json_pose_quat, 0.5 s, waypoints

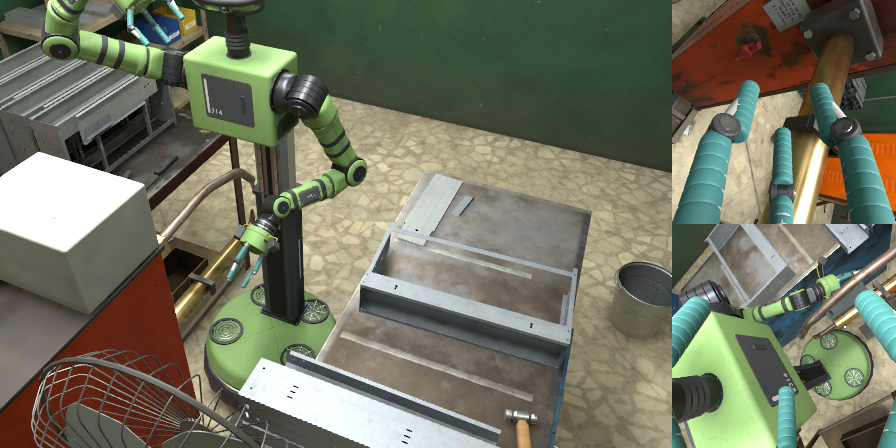R 272 -49 760, 10 75 -66, 98 -18 -5, 102. L 425 166 186, 88 -9 -47, 45 -12 88, 43. Camera 1347 853 1327, -70 -30 -64, -41 91 1
{"right": {"position": [0.272, -0.049, 0.760], "rotation": [0.283, -0.705, -0.575, -0.304], "gripper": 0.102}, "left": {"position": [0.425, 0.166, 0.186], "rotation": [0.371, 0.658, 0.548, 0.359], "gripper": 0.043}}

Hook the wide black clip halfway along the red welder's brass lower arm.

{"right": {"position": [0.272, -0.049, 0.759], "rotation": [0.282, -0.705, -0.575, -0.303]}, "left": {"position": [0.425, 0.229, 0.204], "rotation": [0.371, 0.660, 0.543, 0.364], "gripper": 0.102}}
